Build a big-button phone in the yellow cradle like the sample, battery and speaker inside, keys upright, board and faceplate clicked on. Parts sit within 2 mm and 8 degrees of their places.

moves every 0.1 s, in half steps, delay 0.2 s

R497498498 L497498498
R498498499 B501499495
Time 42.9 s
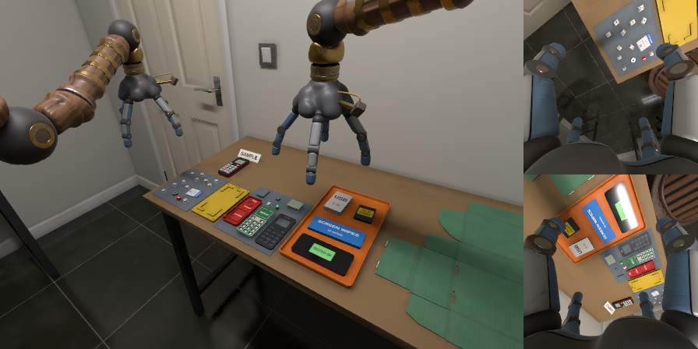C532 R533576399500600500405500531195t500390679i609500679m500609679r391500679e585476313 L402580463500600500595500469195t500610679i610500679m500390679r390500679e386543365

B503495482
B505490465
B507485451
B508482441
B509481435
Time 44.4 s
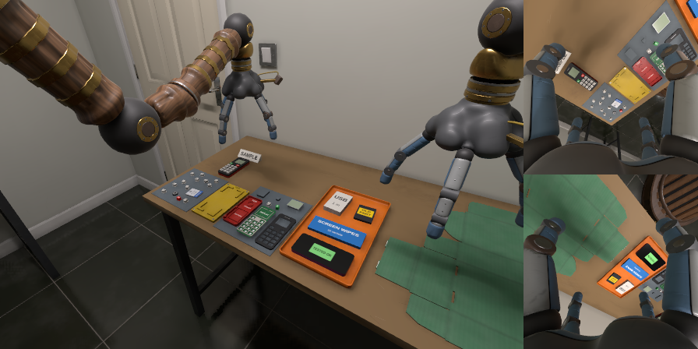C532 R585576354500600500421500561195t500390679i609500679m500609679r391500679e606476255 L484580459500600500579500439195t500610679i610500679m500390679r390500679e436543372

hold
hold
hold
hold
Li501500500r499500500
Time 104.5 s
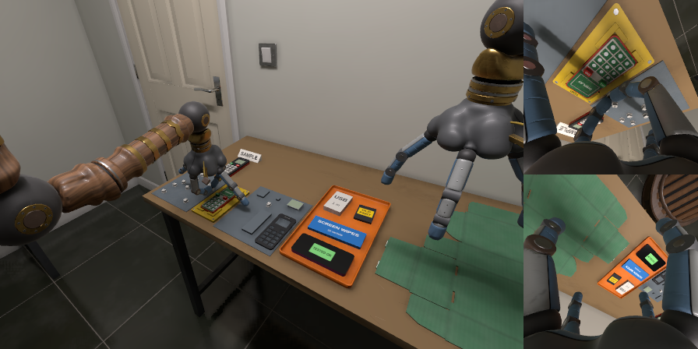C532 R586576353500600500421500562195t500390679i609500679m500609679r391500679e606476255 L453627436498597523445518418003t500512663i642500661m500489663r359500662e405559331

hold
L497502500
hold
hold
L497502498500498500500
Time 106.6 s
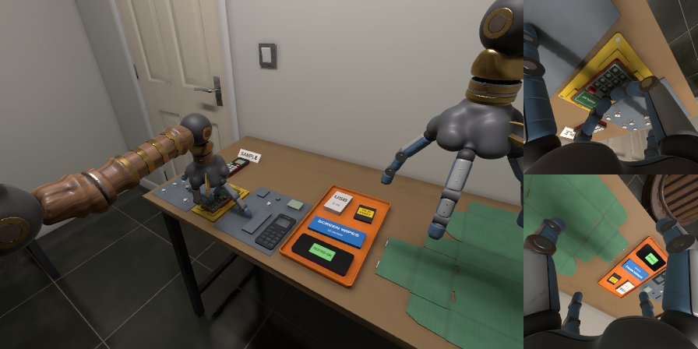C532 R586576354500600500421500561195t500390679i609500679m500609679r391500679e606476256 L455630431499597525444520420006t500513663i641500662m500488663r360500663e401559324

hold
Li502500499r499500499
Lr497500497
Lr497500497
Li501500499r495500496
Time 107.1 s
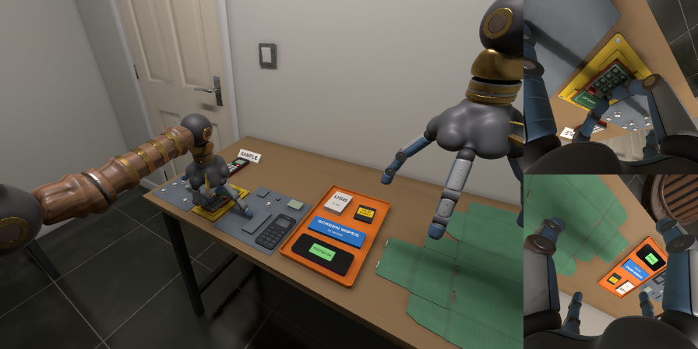C532 R586576354500600500421500561195t500390679i609500679m500609679r391500679e606476256 L455630431499597525444520420016t500518663i646500658m500482663r359500662e401559324

L498498503498498499500t500501500i502500498
L495486514496484495500r495500496
L493476527494468491500r496500497
L490482545491448489500i503500497r498500498
L487494560486430485500
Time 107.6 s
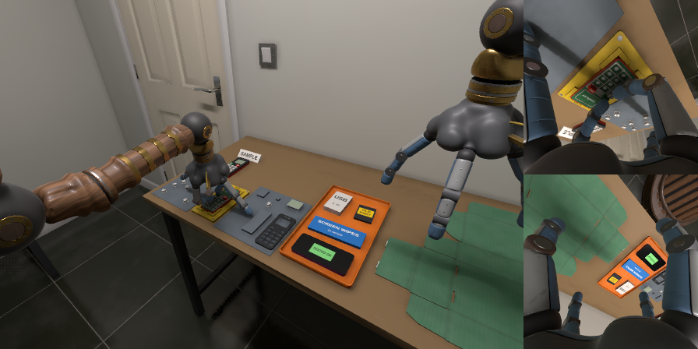C532 R586576354500600500421500561195t500390679i609500679m500609679r391500679e606476256 L455629433499597524448520417016t500518663i644500660m500482663r356500659e402559326

L485500566485422487500
L485500566485422487500
L486498564485422490500
L485498563486424492500
L488498555486432495500
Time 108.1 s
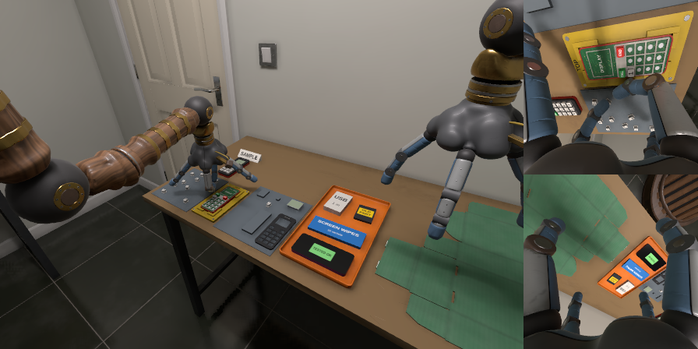C532 R586576354500600500421500562195t500390679i609500679m500609679r391500679e606476256 L452627448499599512511512401017t500518663i644500660m500482663r356500659e412557343

L490500545490444497500
L493498527496466499500
L496498509497486500500
hold
hold
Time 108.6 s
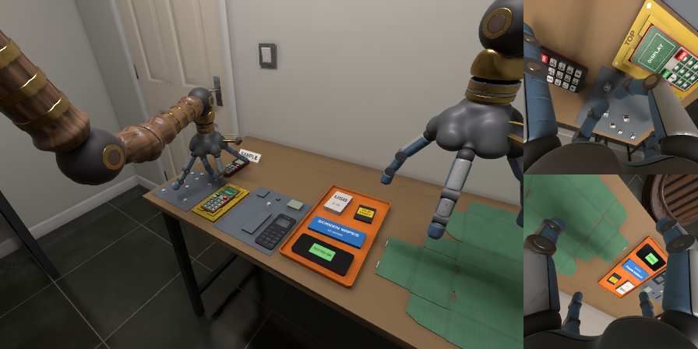C532 R586576354500600500421500561195t500390679i609500679m500609679r391500679e606476255 L450628461500600500561500421017t500518663i644500660m500482663r356500659e420552360

hold
hold
L502516504
L505532506
L504532505503500500500
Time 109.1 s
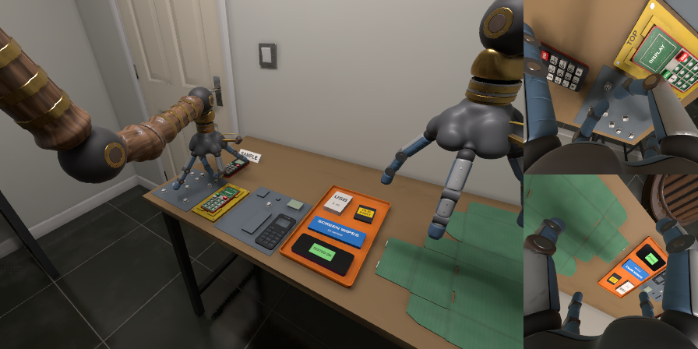C532 R586576354500600500421500562195t500390679i609500679m500609679r391500679e606476255 L449628461500600499564500423017t500518663i644500660m500482663r356500659e420551361

L502522501
L500512497
L498502499
hold
Lt500497500i502500498m500503500r498500498
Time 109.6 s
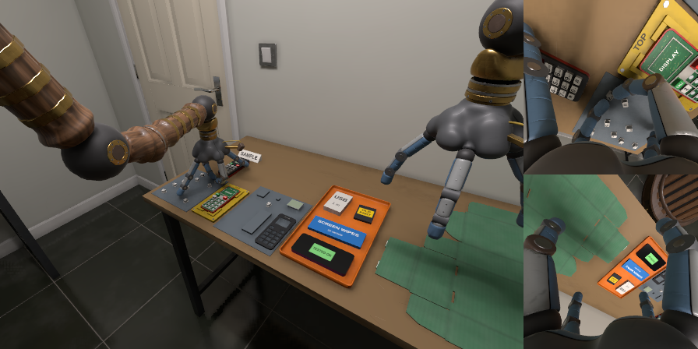C532 R586576354500600500421500561195t500390679i609500679m500609679r391500679e606476255 L451635462500600500564500423017t500518663i644500660m500482663r356500659e421551362

Lt500495500m500506499
Lt500495500
Lt500495500i503500497m500506500
Lt500495500m500505500
Lt500499499i503500497m500501499r498500498
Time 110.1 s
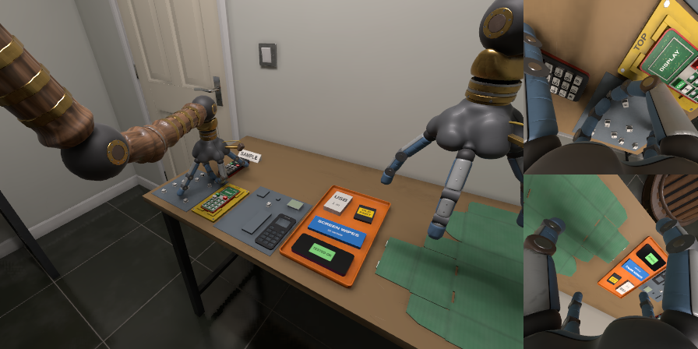C532 R586576354500600500421500561195t500390679i609500679m500609679r391500679e606476255 L451634462500600501564501423008t500514663i643500661m500487663r357500660e421551362

Lt500500498i502500498
Lr499500499
L498500499
hold
hold
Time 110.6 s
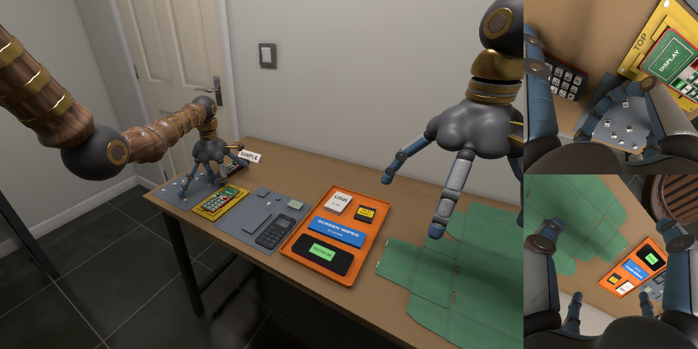C532 R586576354500600500421500561195t500390679i609500679m500609679r391500679e606476255 L451634462500600501564501423007t500513663i641500662m500487663r358500661e421551362

hold
L498472496i503500497m500501499r498500498
L501448488503498500500
L508456454510490500500
L515478417517480500500
L519492393521476498500
L523498389522474496500
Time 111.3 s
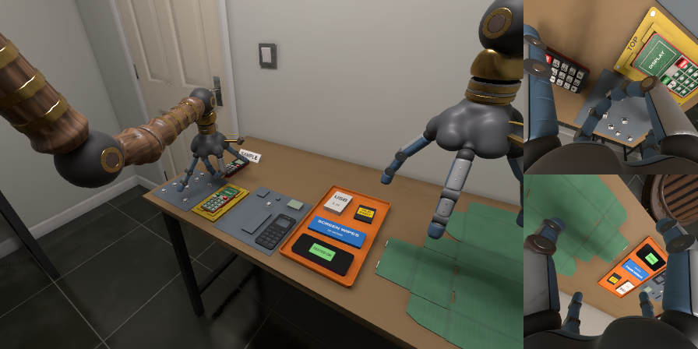C532 R586576354500600500421500561195t500390679i609500679m500609679r391500679e606476255 L451628460500600503565502424007t500514663i639500664m500487663r360500663e419553356

L520506399522476496500
L516514416518482496500
L509516445512488496500
L503514478
hold
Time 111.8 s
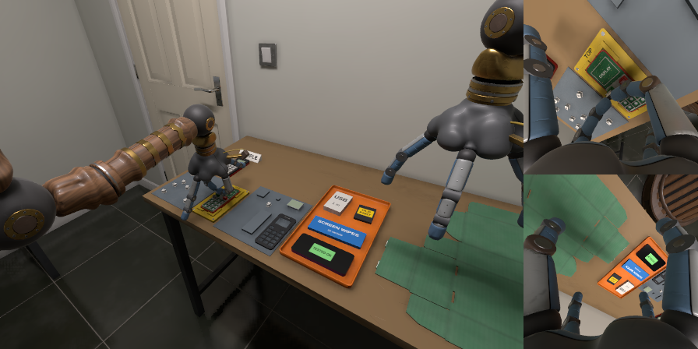C532 R586576354500600500421500562195t500390679i609500679m500609679r391500679e606476255 L457627432499597524581515443007t500514663i639500664m500487663r360500663e402559327

hold
hold
hold
L497502498
L498506499
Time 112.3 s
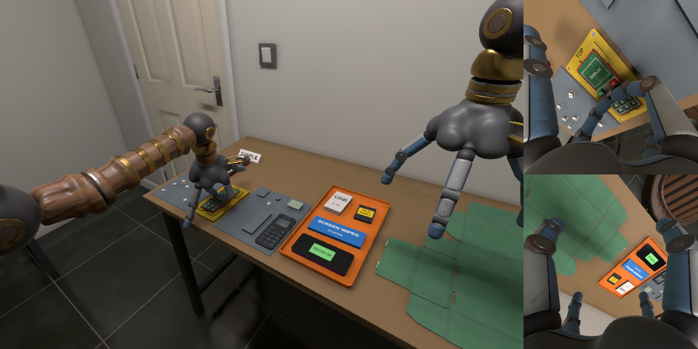C532 R586576354500600500421500561195t500390679i609500679m500609679r391500679e606476256 L458629430499596526582516446007t500514663i639500664m500487663r360500663e400559324

L498506499
L498504499
hold
L498500499
L498500496
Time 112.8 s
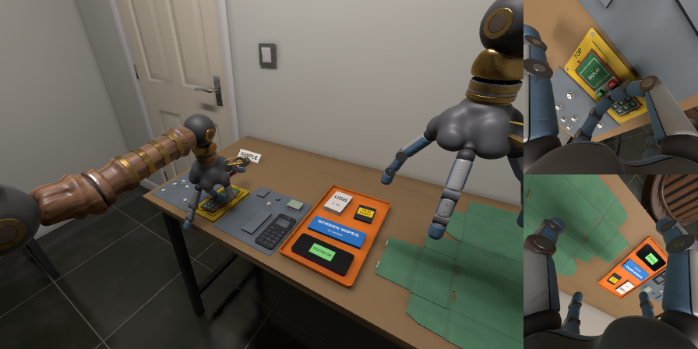C532 R586576354500600500421500562195t500390679i609500679m500609679r391500679e606476256 L458630430499596526582515446007t500514663i639500664m500487663r360500663e400559324

L499500494
L498500496
Li504500497r497500498
Li501500499m500501500r499500499
Lt500501500m500499500
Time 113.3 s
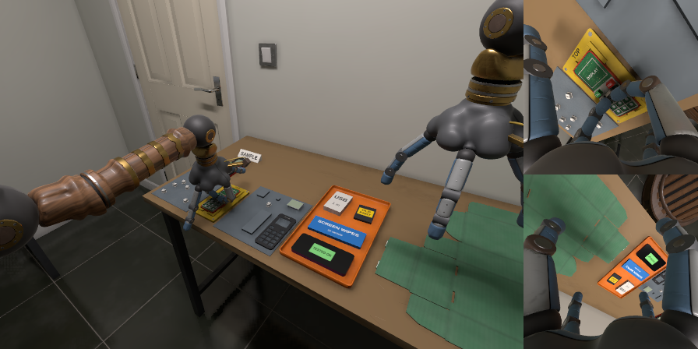C532 R586576354500600500421500561195t500390679i609500679m500609679r391500679e606476256 L458630429499596526582515446007t500514663i639500664m500487663r360500663e400559324

Lt500502500m500498500
L498500499t500503500m500497500r501500501
Lt500503500i506500495m500496500r498500498
Li506500496r496500497
Lr495500496
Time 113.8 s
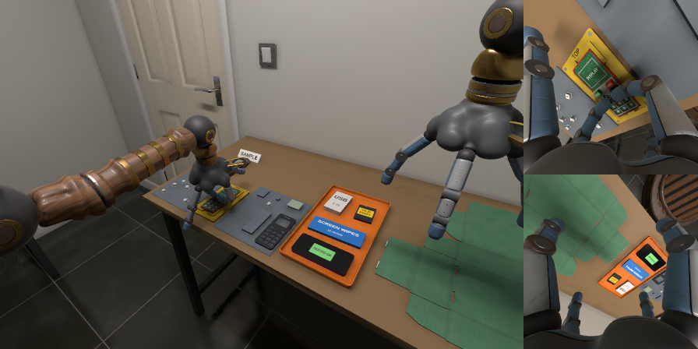C532 R586576354500600500421500562195t500390679i609500679m500609679r391500679e606476256 L458630429499596526582515445009t500515663i636500666m500486663r359500662e400559324

Li506500495
L497500500i506500495
Lr499500499
Li502500498
hold
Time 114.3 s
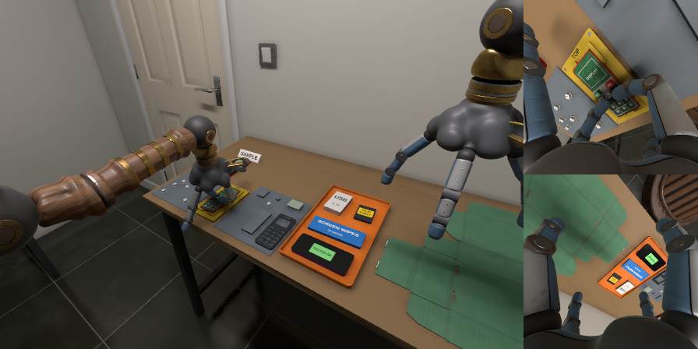C532 R586576354500600500421500561195t500390679i609500679m500609679r391500679e606476256 L458630429499596526582515445015t500517663i645500659m500483663r356500659e400559324

L496496502t500501500m500499500r498500498
L484486513498510503500i502500498
L467476526494524505500i503500497
L447482543490540507500
L429494558487552511500
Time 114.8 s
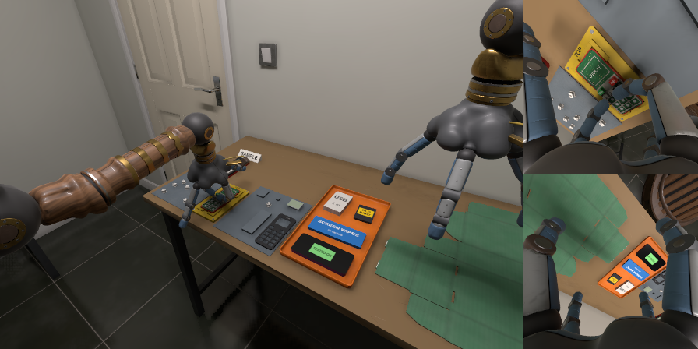C532 R586576354500600500421500561195t500390679i609500679m500609679r391500679e606476256 L456628431499597525579516441016t500518663i644500660m500482663r356500659e400559324

L422500565485558511500r497500497
L422500565485560511500
L422500565486562510500
L422500565487562508500
L422498565487560505500
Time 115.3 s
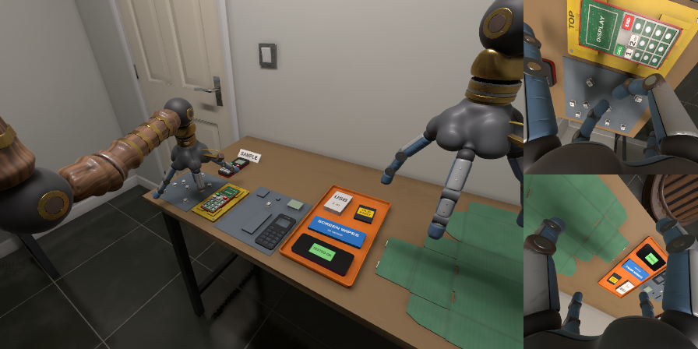C532 R586576354500600500421500562195t500390679i609500679m500609679r391500679e606476256 L439627445500599514543512410017t500518663i643500660m500482663r356500660e406558336

L428498559488556504500
L439500552490548503500
L457500533493532503500
L481498513496514502500
L494498501
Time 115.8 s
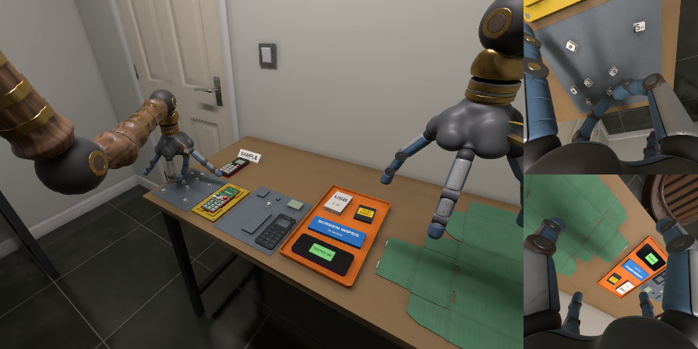C532 R586576354500600500421500562195t500390679i609500679m500609679r391500679e606476255 L419628462501600501487501401017t500518663i643500660m500482663r356500660e413554356

L498496499502500501500i504500496
hold
hold
L500500500
hold
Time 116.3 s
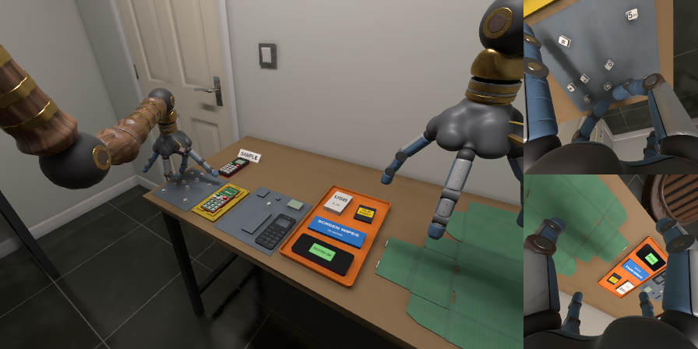C532 R586576354500600500421500561195t500390679i609500679m500609679r391500679e606476255 L417627463500600500483500401017t500518663i643500660m500482663r356500660e413553359

hold
L501500498
hold
hold
hold
L504514498
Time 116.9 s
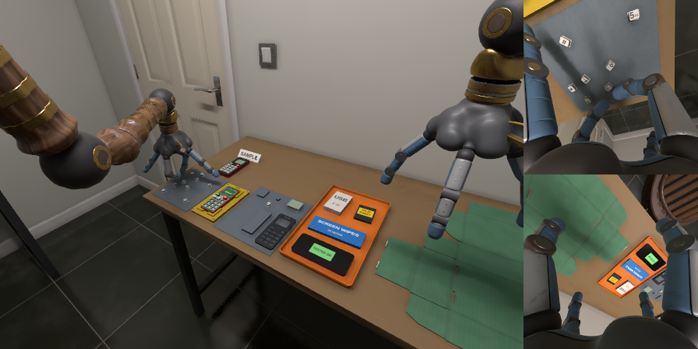C532 R586576354500600500421500561195t500390679i609500679m500609679r391500679e606476255 L418628463500600500483500401017t500518663i643500660m500482663r356500660e413553359

L510530497500502500500
L508532496
L504524498
L500512497
hold
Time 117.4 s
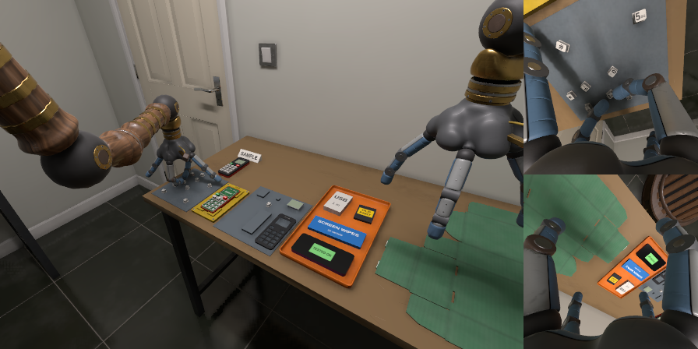C532 R586576354500600500421500561195t500390679i609500679m500609679r391500679e606476255 L419634463500600500482499402017t500518663i643500660m500482663r356500660e413553359

hold
Lt500498500i503500498m500503500r498500498
Lt500495500m500505500
Lm500505500
Lt500495500m500505500
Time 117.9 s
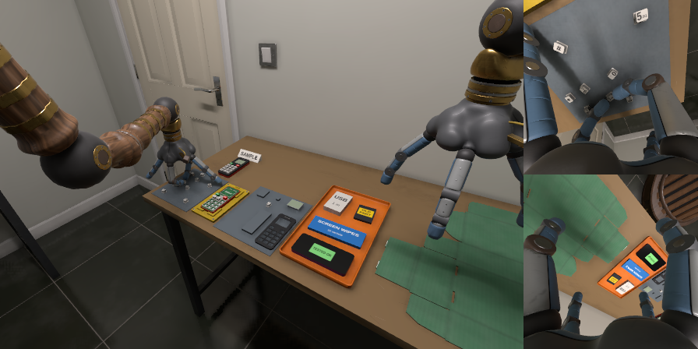C532 R586576354500600500421500561195t500390679i609500679m500609679r391500679e606476255 L419635463500600500482500402014t500517663i645500659m500483663r357500660e413553359

Lt500495500m500505500
Lt500500499m500501499
Lt500500499i498500502r498500498
Li497500503
Li497500503r498500498
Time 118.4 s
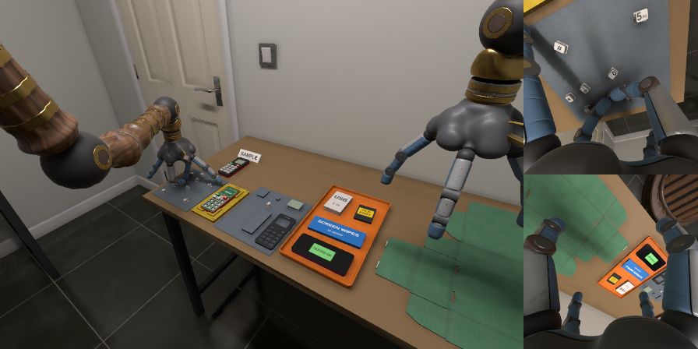C532 R586576354500600500421500561195t500390679i609500679m500609679r391500679e606476255 L419634463500600500482500402006t500513664i646500657m500487664r357500661e413553359

Li497500502r498500498
Li499500500
L498496499i499500500
L501474498
L505454493503496500500i500500501
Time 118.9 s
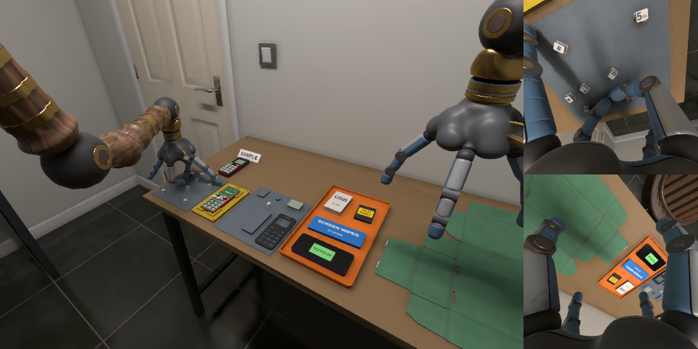C532 R586576354500600500421500561195t500390679i609500679m500609679r391500679e606476255 L419635463500600500482500402007t500513663i641500661m500487663r360500663e413553359

L525458476506480499500
L548474456508462499500t500499499
L569488441511448498500i500500499
L577498432512440496500
L580502429513440495500
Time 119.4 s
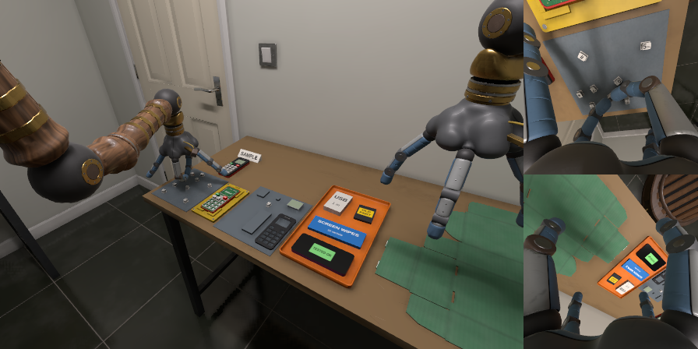C532 R586576354500600500421500561195t500390679i609500679m500609679r391500679e606476255 L427626457500600505503505400007t500513663i642500661m500487663r360500663e412555351

L579500431514440490500
L577500432513442489500
L576502434514442488500
L575502436514444488500
L562508444511452488500
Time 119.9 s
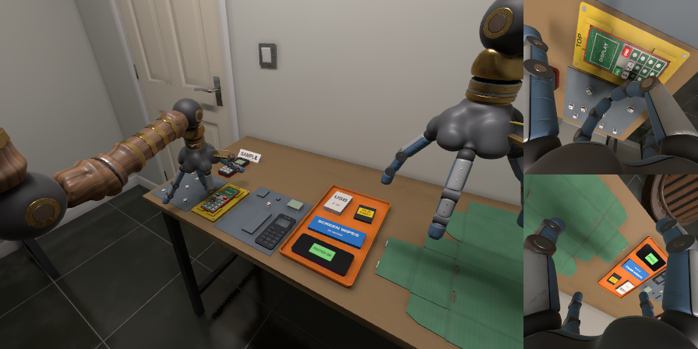C532 R586576354500600500421500561195t500390679i609500679m500609679r391500679e606476256 L449626439499598518557515419007t500513663i638500665m500487663r360500663e405559333

L547512458508464489500
L526512477505480493500
L505508493
L497504500
hold
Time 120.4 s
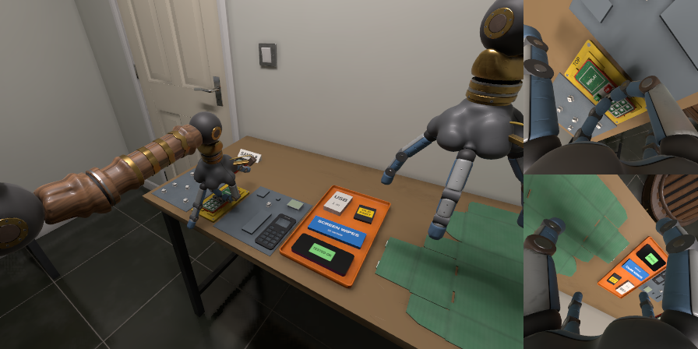C532 R586576354500600500421500561195t500390679i609500679m500609679r391500679e606476256 L462628428499596526581516444007t500513663i638500665m500487663r360500663e401559325

hold
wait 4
L496498499
hold
hold
L498500499
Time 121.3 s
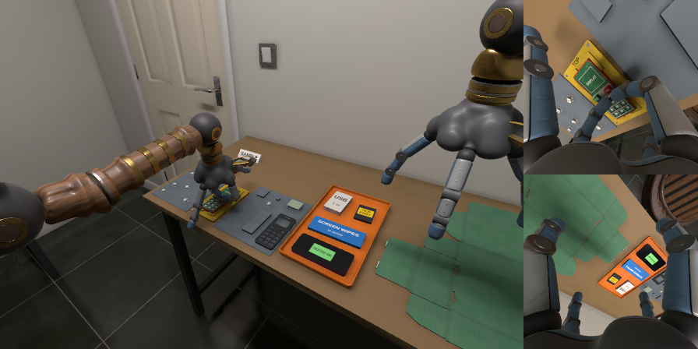C532 R586576354500600500421500561195t500390679i609500679m500609679r391500679e606476256 L462629428499597526581516444007t500513663i638500665m500487663r360500663e401559325

hold
L498502499
L498506499
L498506499
L497504500
hold
L498500499
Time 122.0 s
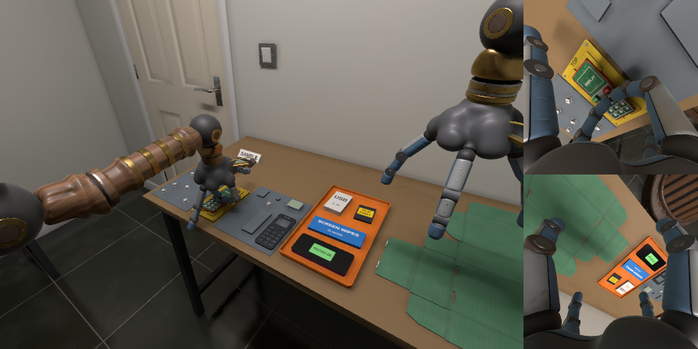C532 R586576354500600500421500561195t500390679i609500679m500609679r391500679e606476256 L462630428499597526581516444007t500513663i638500665m500487663r360500663e401559325

L498500496
L499500494
hold
L498500499i505500496m500501500r497500498
Li502500499r499500499
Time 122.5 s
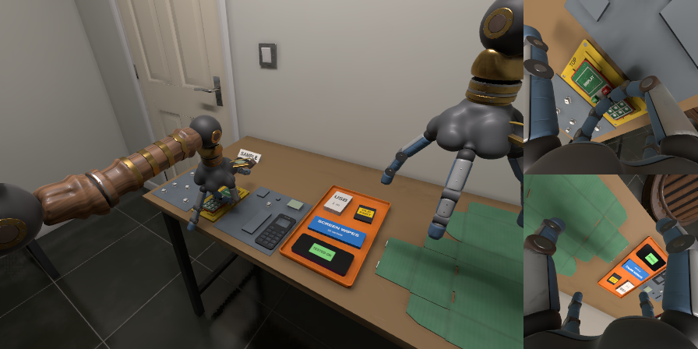C532 R586576354500600500421500561195t500390679i609500679m500609679r391500679e606476256 L462630427499597526581516444007t500513663i638500665m500487663r360500663e400559325

Lt500501500i499500500m500499500r501500500
Lt500502500i498500501r501500501
Lt500503500i498500502m500498499r502500502
Lt500503501i503500498m500496500r497500498
Lt500502500i506500495m500497500r496500496
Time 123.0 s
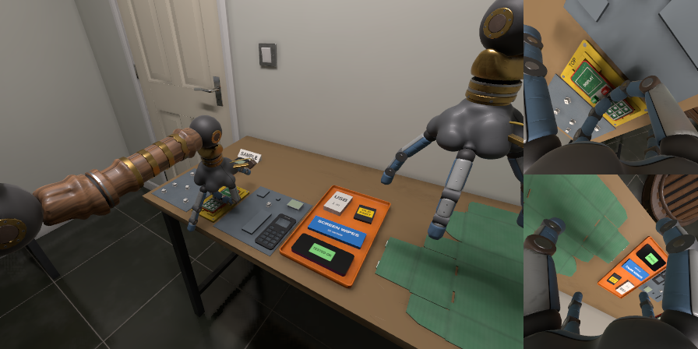C532 R586576354500600500421500561195t500390679i609500679m500609679r391500679e606476256 L462630427499597526581516444008t500514662i637500665m500486663r360500663e400559325

Li507500494r495500495
Lt500501500
Li503500497r497500497
Li502500498r497500497
Lr497500497
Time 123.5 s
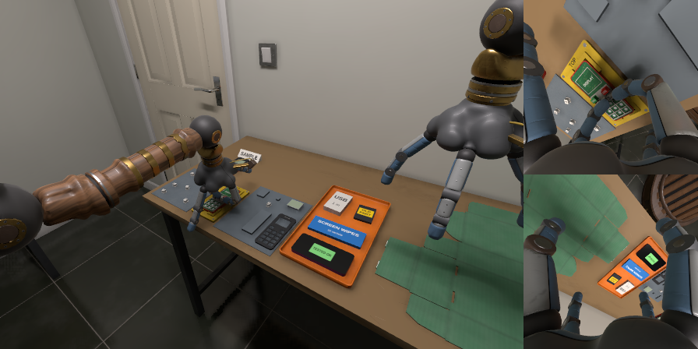C532 R586576354500600500421500561195t500390679i609500679m500609679r391500679e606476256 L462630427499597526581516444014t500517663i644500659m500483663r360500663e400559325

Lr497500497
L496498499t500501500m500499500
L482486504498498499500r495500496
L462476512496498499500r494500495
L432484523491496499500
L406494532488494499500r495500496
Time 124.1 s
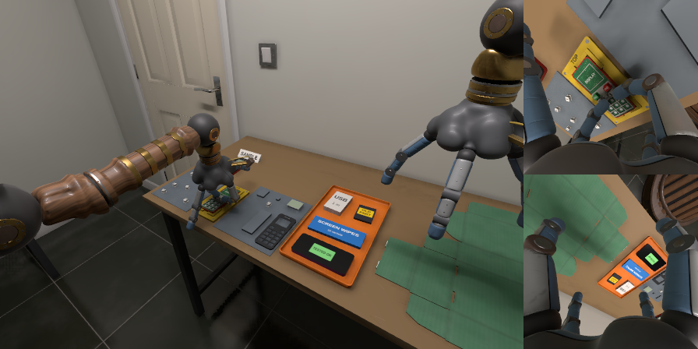C532 R586576354500600500421500561195t500390679i609500679m500609679r391500679e606476256 L461629428499597525582515444016t500518663i646500658m500482663r363500665e400559325

L396500536487494498500r495500496
L395502538487494498500r495500496
L393502537487492498500r496500496
L393500537486492500500
L393500537487494501500r497500497
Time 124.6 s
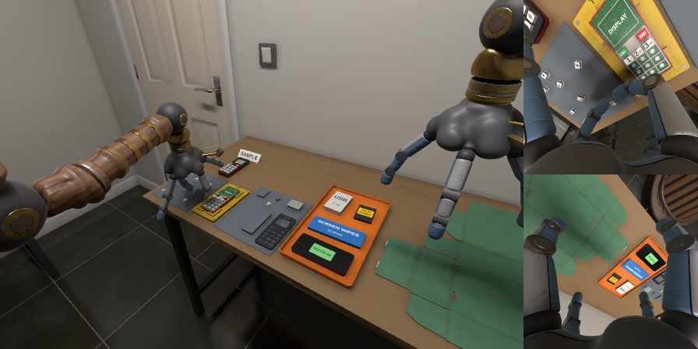C532 R586576354500600500421500561195t500390679i609500679m500609679r391500679e606476256 L435627437500599514585507447017t500518663i646500658m500482663r356500660e400559327

L396500536487494501500r495500496
L408500530487494501500
L425498526492494501500r497500497
L455498515496496502500
L481498506
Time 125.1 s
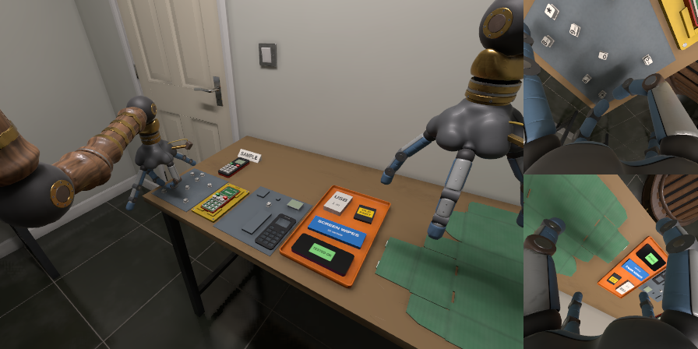C532 R586576354500600500421500562195t500390679i609500679m500609679r391500679e606476255 L408628446501600501588500452017t500518663i646500658m500482663r354500658e405558339

hold
hold
L500500497500500500500
L498500499
L499502502
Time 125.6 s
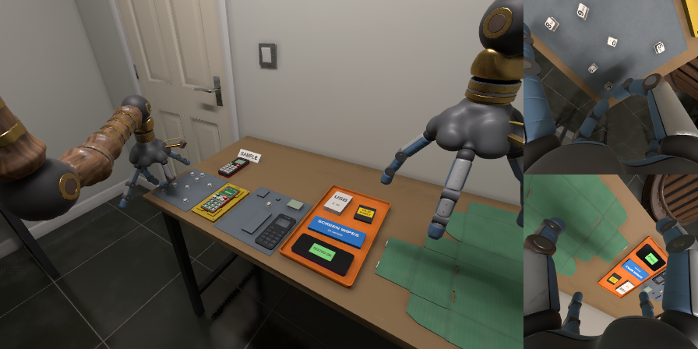C532 R586576354500600500421500561195t500390679i609500679m500609679r391500679e606476255 L404627447500600500588500453017t500518663i646500658m500482663r354500657e406558343

L502516504500498500500
L503530507
L503532507500498500500
L500524503
L498512499
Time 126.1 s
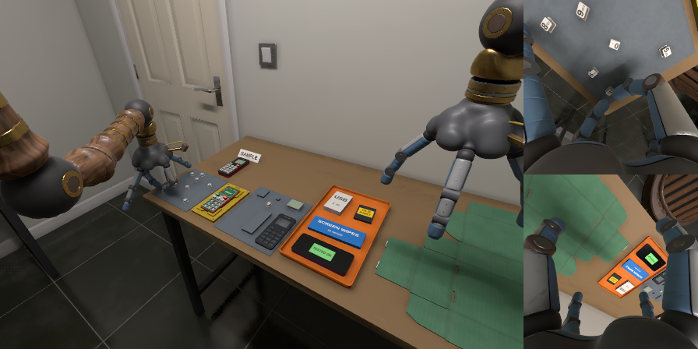C532 R586576354500600500421500561195t500390679i609500679m500609679r391500679e606476256 L404631448500600500589500454017t500518663i646500658m500482663r354500657e406557344

hold
hold
Lt500497500m500503500
Lt500495500m500505500
Lt500495500m500505500
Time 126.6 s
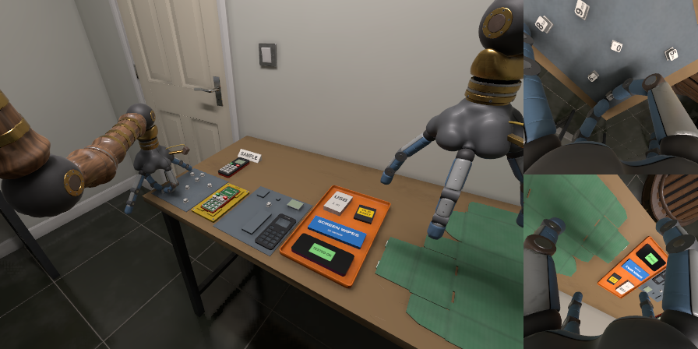C532 R586576354500600500421500561195t500390679i609500679m500609679r391500679e606476255 L404635449500600500589500454016t500518663i646500658m500482663r354500657e406557344

Lt500495500m500505500
Lt500495500m500505500
Lt500500499i499500501m500501499r501500501
Li498500502r502500502
Li497500503r503500503
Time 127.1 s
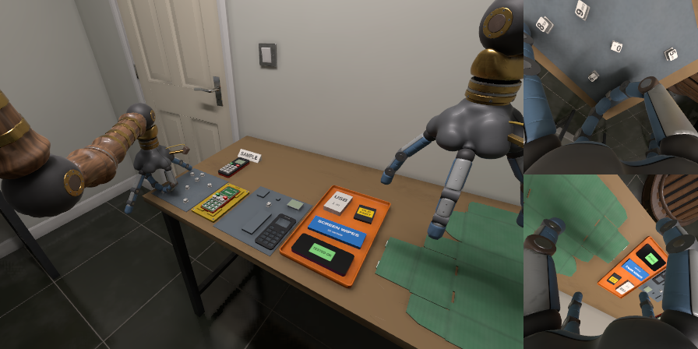C532 R586576354500600500421500561195t500390679i609500679m500609679r391500679e606476256 L404634449500600500589500454006t500512664i646500658m500487665r354500657e406557344

Lr503500503
hold
Lr501500500
L498494499
L500472497500502500500i500500499
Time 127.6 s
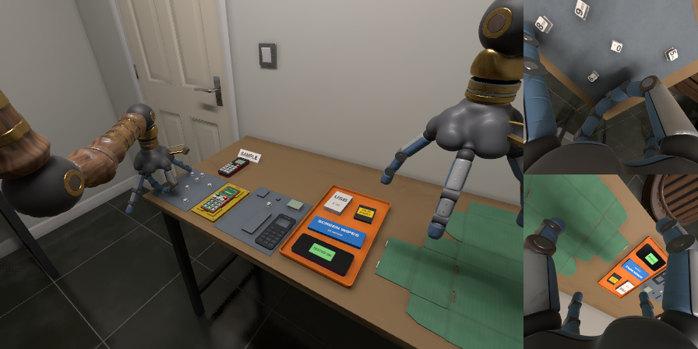C532 R586576354500600500421500561195t500390679i609500679m500609679r391500679e606476256 L404635449500600500589500454007t500513663i643500660m500487663r357500660e406557344

L505452496500510500500
L519458491503538500500i499500501
L533476484504568501500
L543492481506582502500
L544498480508586503500i499500500
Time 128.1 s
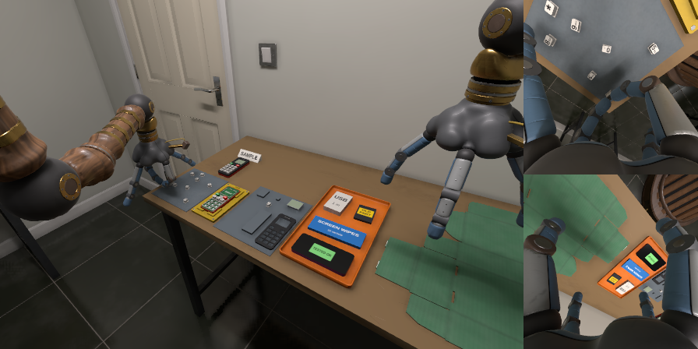C532 R586576354500600500421500561195t500390679i609500679m500609679r391500679e606476256 L407627447500600502578501437007t500513663i643500660m500487663r362500665e406558343

L544500482507588505500i501500499
L543500481505588506500i501500499
L544500480505586506500i500501500
L544500480507586507500i499500501
L543498481507586507500
